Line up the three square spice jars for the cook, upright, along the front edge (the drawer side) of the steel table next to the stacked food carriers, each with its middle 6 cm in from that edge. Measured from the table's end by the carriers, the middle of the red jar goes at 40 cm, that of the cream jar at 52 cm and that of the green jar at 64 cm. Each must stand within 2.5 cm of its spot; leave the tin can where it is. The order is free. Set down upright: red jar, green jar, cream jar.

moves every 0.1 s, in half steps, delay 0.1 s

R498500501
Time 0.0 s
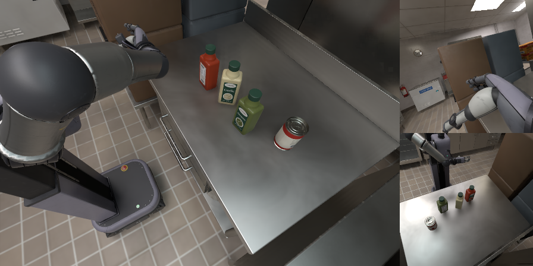C558 R437584385410528535530480593080t513490603i518589604m503590605r489590602e453540288

Re516518485
R497500502e541548464
Re557576449
R500498500e561590448
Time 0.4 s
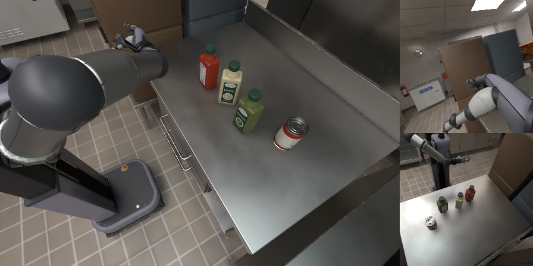C558 R436584386410528534530480593080t513490603i518589604m503590605r489590602e456543286

Re555592453
Re547590462
Re538586471
Re531582479
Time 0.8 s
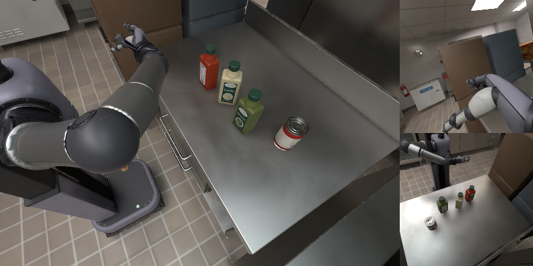C558 R436584385410528534530480593080t513490603i518589604m503590605r489590602e467561277

Re528578484
Re523572490
Re520572493
Re516570495
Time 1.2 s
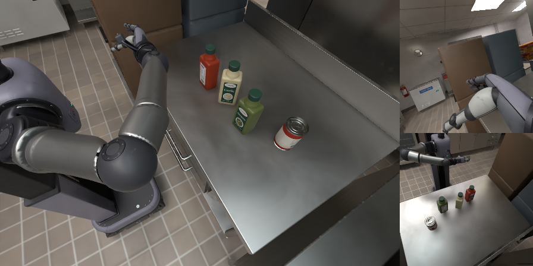C558 R437584385410528535530480593080t513490603i518589604m503590605r489590602e470570275

Re514570499
Re512570503
Re510568503
Re509574508
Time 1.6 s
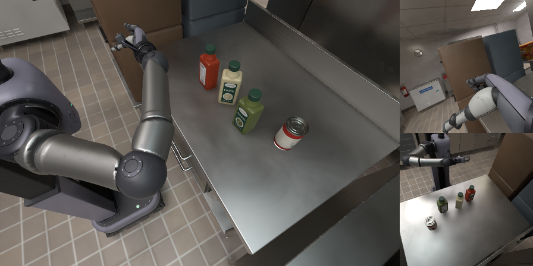C558 R437584385410528535530480593080t513490603i518589604m503590605r489590602e473582275

hold
R504500502499502498500t500508501i500492501m500492500r500492500
R511500502496506498500t500507502i500493502m500499500r500494500
R525500503493514498500t500519503i500489502m500493500r500493500
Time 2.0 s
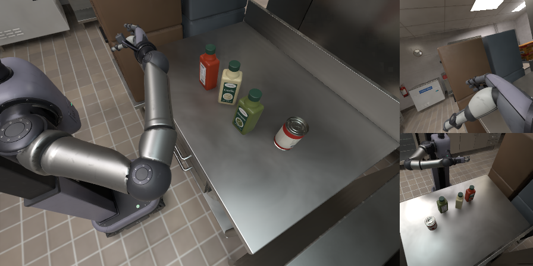C558 R437584385411528535530480593079t513493604i518584605m503586605r490586602e474591275

R538500504488524497500t500505500i500496500m500495500r500496500e496504485
R549498505483532498500t500501499i500498499m500495500r500495500e493488480
R558498506479536496500t500496498i500500499m500495500
R562498506479540496500t500505500i500497500
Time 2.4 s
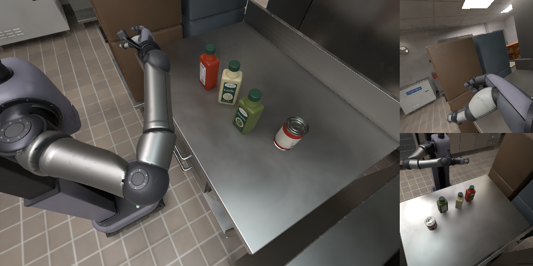C558 R444584386416532544542486590066t513501605i518578606m503581605r490580602e473590273

R560500507478542494500t501524499i500487500m500491499
R559500505478542494500t500506500i500497500m500498500
R556500505478542494500t500494499i500503499m500501500
R556500505478542494500
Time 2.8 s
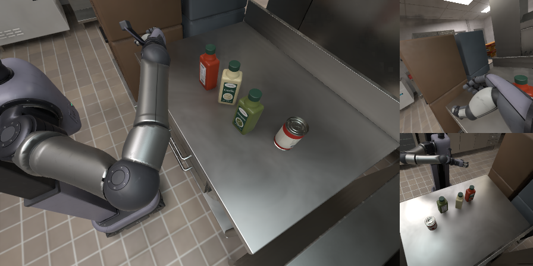C558 R456585387431542559564497577051t513510605i518573606m503576605r490579602e469576269

R555500506478544494500
R553498507478544494500t500496500i500502500
R553498507476544495500e472426513
R552500506476544495500
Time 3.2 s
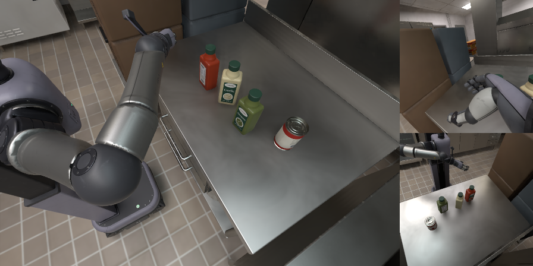C558 R466585388448552568580503560064t513501604i518578605m503578605r490579602e465562270

R553502507476544495500
R553502507478542494500
R552500508478542494500
R552502508478542494500
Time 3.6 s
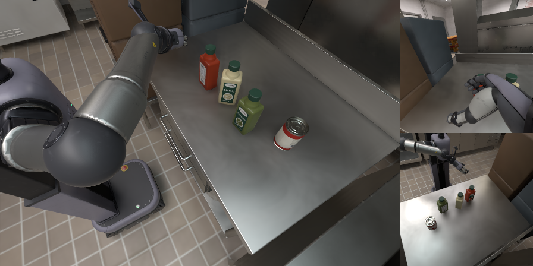C558 R474586389464561571591507541064t513501605i518578605m503578605r490579602e462555273

R552502508478544494500
R552502508478544494500
R553504510478544494500
R553504510478542494500
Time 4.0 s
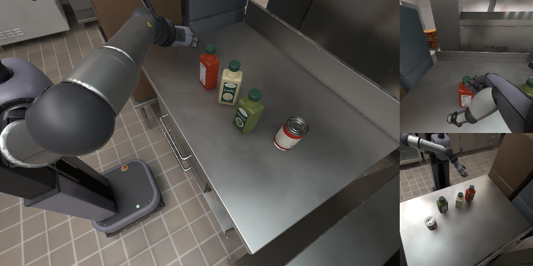C558 R485587390485571568599508513064t513501605i518578605m503578605r490579602e458546283

R556506510478542494500
R557506512478542494500
R558506511476542495500
R558508511478542494500
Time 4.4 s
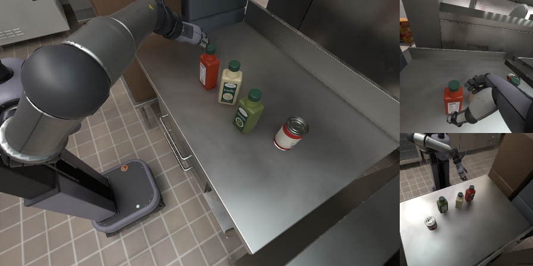C558 R495589391502580560599506488064t513501605i518578605m503578605r490579602e456542294

R557508512478538494500
R550508510482532496500
R539506508486524495500
R525504506492516496500
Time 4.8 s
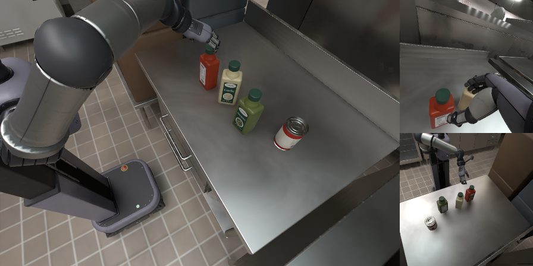C558 R505590392514586549595502469064t513501605i518578605m503578605r490579602e455542306

hold
hold
hold
R497498500500500500500
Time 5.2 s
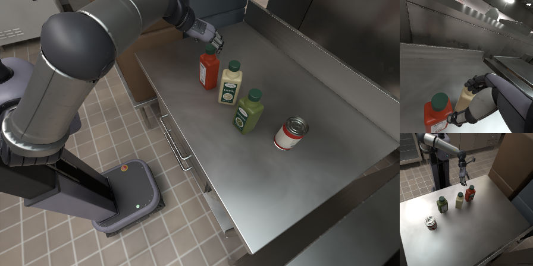C558 R507591393517586547594500466064t513501605i518578605m503578605r490579602e454542308

hold
R498500501
R500508510
R501518522
R504536535
R507550545
R508558547
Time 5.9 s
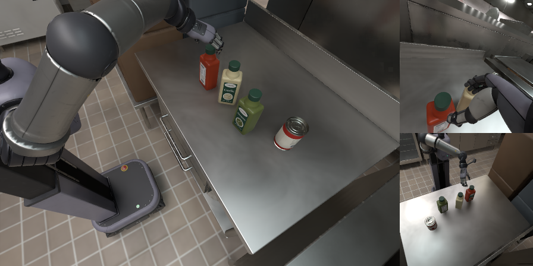C558 R507593395517586547594500466064t513501605i518578605m503578605r490579602e455543311

R509560541
R507550532e512532536
R504538522
R502520513
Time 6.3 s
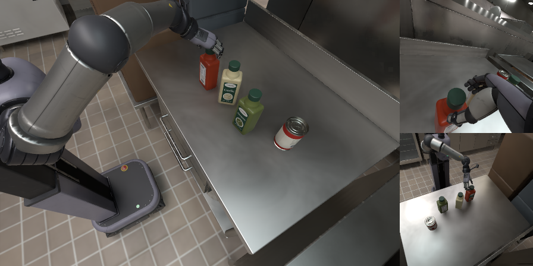C558 R509603402517587547594500466064t513501605i518578605m503578605r490579602e456548319

hold
hold
hold
R497500500
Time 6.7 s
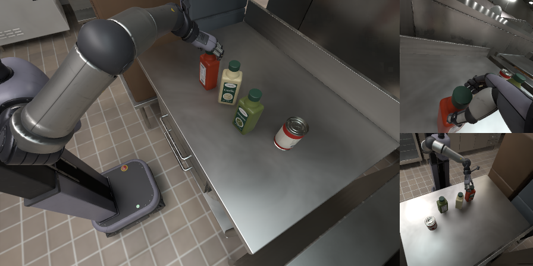C558 R510606404517586547594500466064t513501605i518578605m503578605r490579602e457550321

hold
Rt500508500i500491500m500492500r500492500
Rt500512500i500487500m500488500r500488500
Rt500512500i500487500m500488500r500488500
Rt500511500i500488500m500488500r500488500
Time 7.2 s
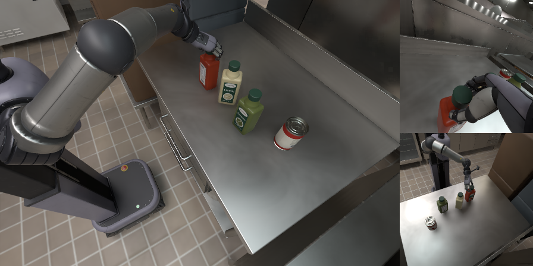C558 R509606404517586547594500466043t513511605i518566605m503567605r490568602e457550321

Rt500510500i500489500m500488500r500488500
R498498501t500506499i500497499m500500499r500496500
Rt501522495i499489497m500498498
Rt503535489i499483495m500495497r500502500
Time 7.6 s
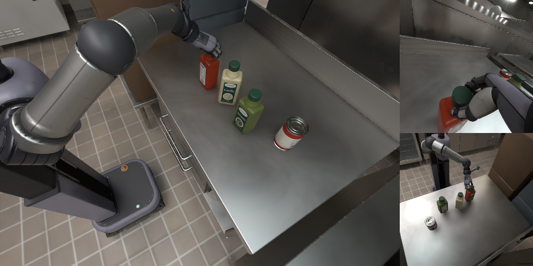C558 R510606404517586547594500466038t513512605i518564605m503563605r490559602e457550321

R497490500t503533489i499482495m500493497
R499474498t503534488i499477494m501488497r500496500
R496458498t504534487i499476493m501486497
R491444494t505537485i499473492m501485496r500496500
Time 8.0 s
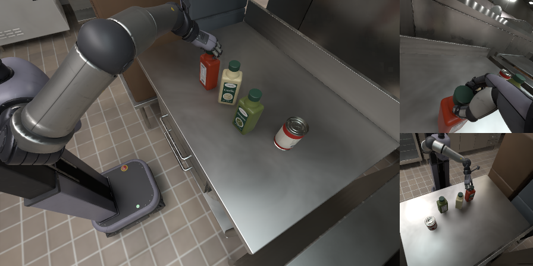C558 R510604404517587547594500466035t512516604i517564605m503564605r489559603e457550321

R487448492t505538484r500493498
R490460493i500474492
R492478496
hold
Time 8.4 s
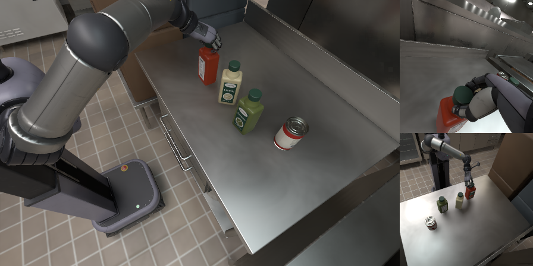C558 R508597403517587547594500466035t513515604i518563605m503563605r489556602e455547319

hold
hold
hold
hold
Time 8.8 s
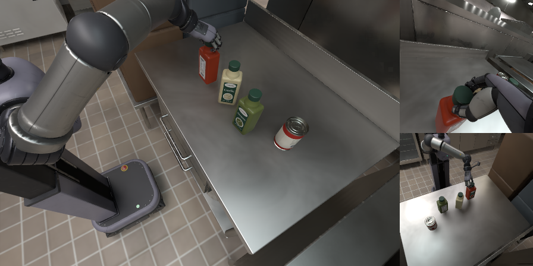C558 R508597403517586547594500466035t513516604i519563605m503563605r489555601e455547319

R496494498
R494494499
hold
hold
R483494491
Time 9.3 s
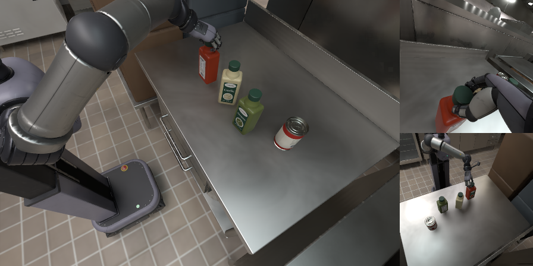C558 R508597403517586547594500466035t513516604i519563605m503563605r489555601e455547319

R467494480r501498500
R441494462498500501500e488472464
R419494449496502501500e481462452
R399494436e473456445
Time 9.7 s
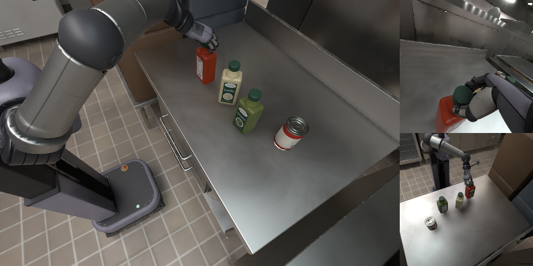C558 R502597400517587547594500466034t513516604i519563605m503563605r489555602e453543314

R388496429494502502500r501500500e466454443
R383506425494502502500e465458444
R388516429494502502500e467464453
R412530444r500498500e475476471
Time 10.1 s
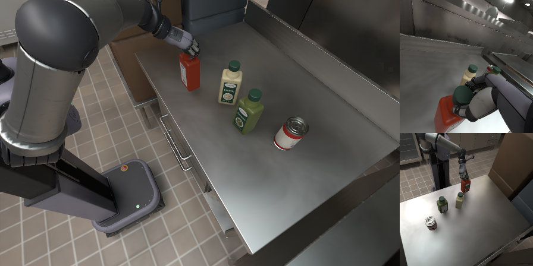C558 R487597390517588545594500465034t513516604i519563605m503563605r490555602e449537307

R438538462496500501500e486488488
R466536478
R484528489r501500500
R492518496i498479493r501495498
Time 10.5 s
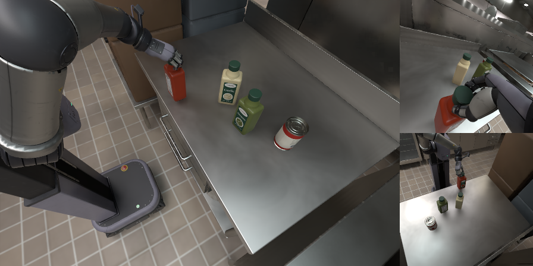C558 R475603383517589543594499465029t516518604i519556604m503562605r488559603e445534304

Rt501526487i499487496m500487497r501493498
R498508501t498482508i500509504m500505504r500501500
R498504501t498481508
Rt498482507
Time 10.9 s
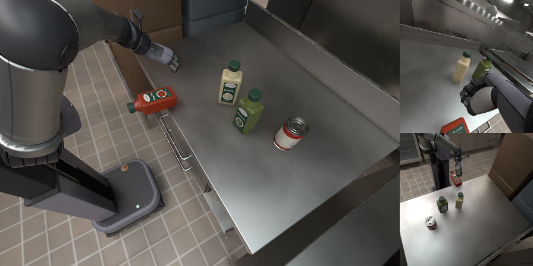C558 R474605382516589542594500465001t514537600i517550604m503551603r490554601e446534304

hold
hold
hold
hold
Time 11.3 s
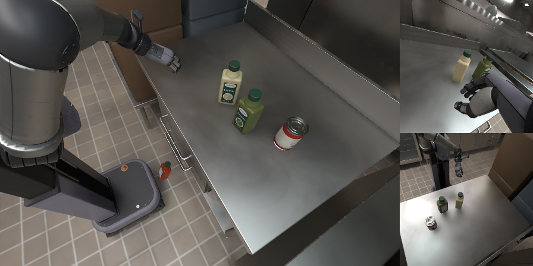C558 R474605382516589542594500465019t512524605i517555605m504556605r490556602e446534304

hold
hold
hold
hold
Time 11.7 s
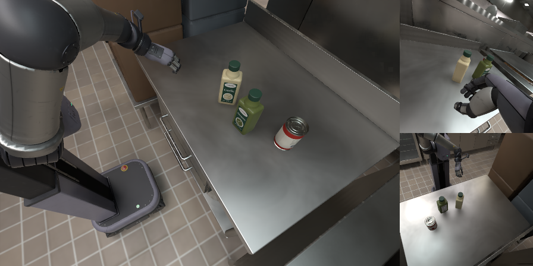C558 R474605382516589542594500465020t512523605i517555605m504556605r490556602e446534304

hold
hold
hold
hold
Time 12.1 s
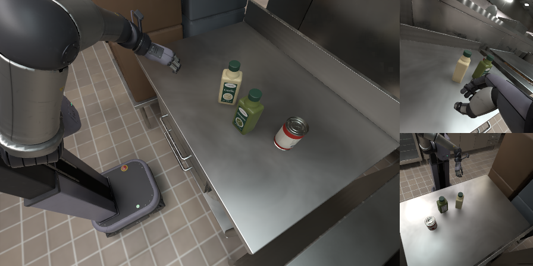C558 R474605382516589542594500465020t512523605i517555605m504556605r490556602e446534304

hold
R494502502500498503500
R482512506498494507500
R464528512495486516500e500502507
R443542518491478527500e498502514
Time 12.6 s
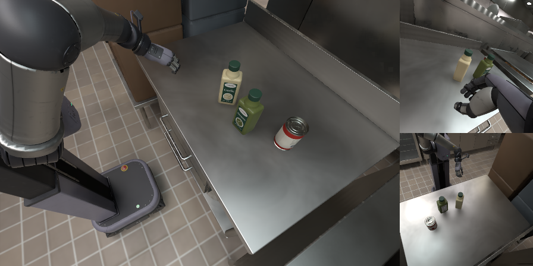C558 R472607383512590542595503467020t512523605i517555605m504556605r490556602e446535305

R420554523491468537500e499502518
R393562528492460549500e501506522
R369566532495454556500e504508525
R348560538501448564500e505512529
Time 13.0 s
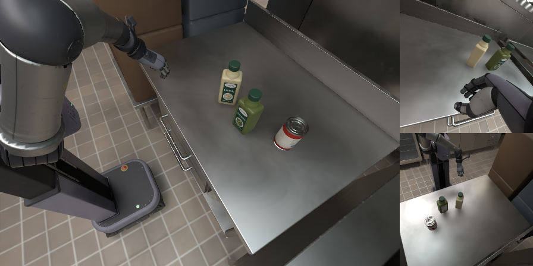C558 R455617387481591537596526486020t512523605i517555605m504556605r490556602e446535308

R331548543509444568500e505514534
R321532548520444570500e505514536
R320514554533448570500e505518539
R329494559544456567500e506520541
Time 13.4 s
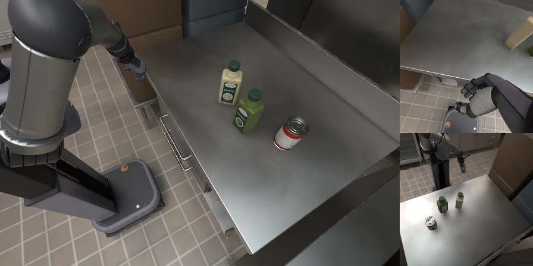C558 R430623394443576531582556514020t512523605i517555605m504556605r490556602e446537313

R348478568553468560500e505522544
R374466573560484550500e507524545
R407464576564500534500e505526546
R443468574563516520500e504528545
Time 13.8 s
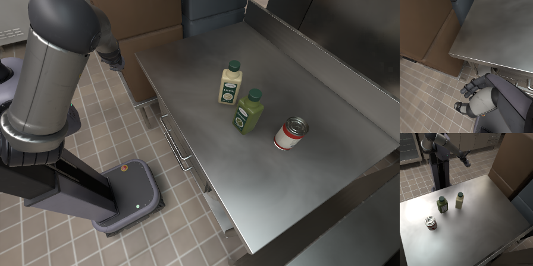C558 R404619405417542536556569546020t512523605i517555605m504556605r490556602e446540320

R479482569555530503500e501530544
R508500557543542487500e499530546
R531520541528550474500e498530544
R549540521513554460500e495530544
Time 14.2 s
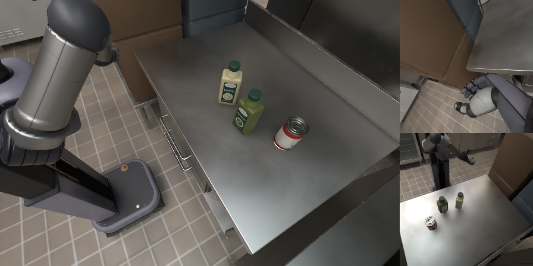C558 R401616417424526560563554556020t512523605i517555605m504556605r490556602e447544328

R559556498495554451500e493530540
R563568474479550446500e493528538
R562572456466544443500e491526534
R555570440456538443500e491524532
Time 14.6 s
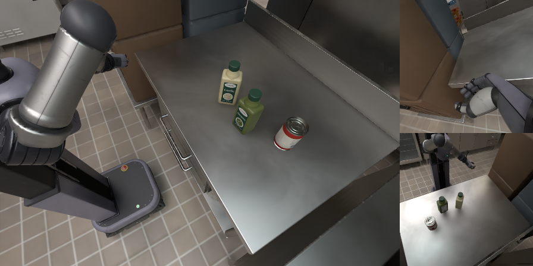C558 R411625417454545577588535532020t512523605i517555605m504556605r490556602e446549334

R547566429452532446500e490522530
R539556425449524453500e492520526
R530546430453518461500e491516522
R523534437457514470500e493514518
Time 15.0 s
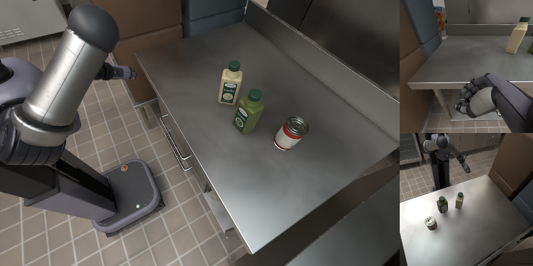C558 R420637406484573566599513509020t512523605i517555605m504556605r490556602e445553339

R516524448465510477500e492510513
R511514464475506484500e496508508
R504508479
hold
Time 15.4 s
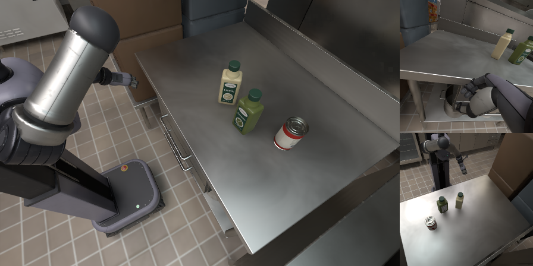C558 R423641397498586551600501503020t512523605i517555605m504556605r490556602e444554341

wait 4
R500500500
R501502502
hold
hold
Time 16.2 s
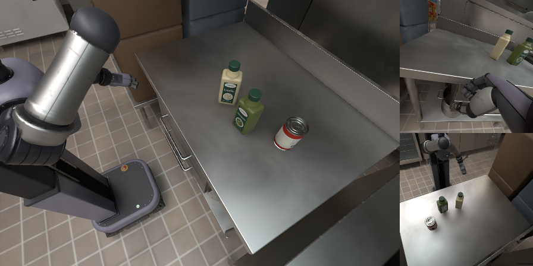C558 R424642396499586550600500502020t512523605i517555605m504556605r490556602e444555341

hold
hold
R500502500
R500506500
R500514500e500514500
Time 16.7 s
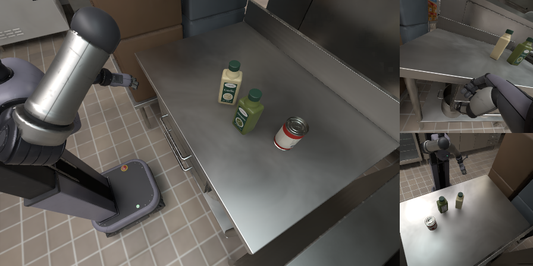C558 R424642396499586550600500502020t512523605i517555605m504556605r490556602e444555342

R500522500e500524500
R500530500e500534497
R500538500e500540497
R500546500e500548500
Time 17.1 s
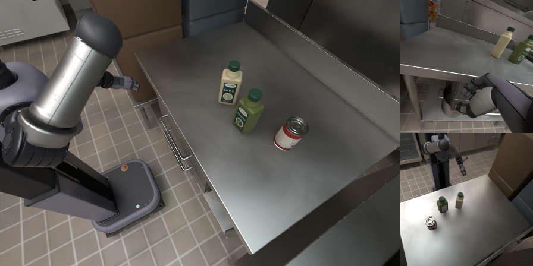C558 R424646396499586550600500502020t512523605i517555605m504556605r490556602e444558342

R500554500e500554503
R500562500e498558507
R500562500e498558507
R498556501e498554504
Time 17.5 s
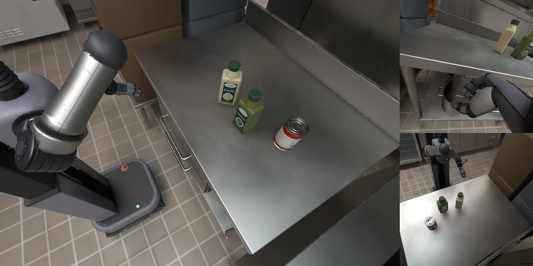C558 R424657396499586550600500502020t512523605i517555605m504556605r490556602e444569342

R498550501e500552500
R499552498e500554500
R499550498e502552499
R500552500e500552500
